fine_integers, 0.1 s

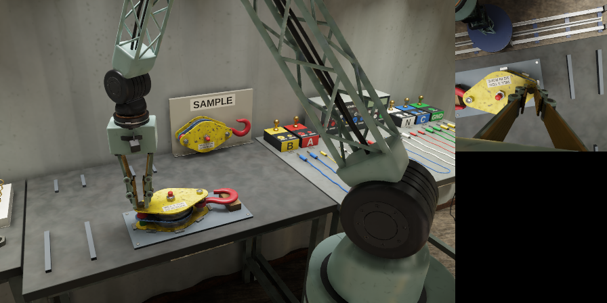R 369 -540 102, 0 0 -100, 96 -30 0, 19. Camera 520 376 694, -38 -82 -44, -91 42 1
36926,-53954,10151,-25269,-18624,-16,1856

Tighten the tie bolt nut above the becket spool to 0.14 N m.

36889,-53938,10146,-25273,-18612,-18,719
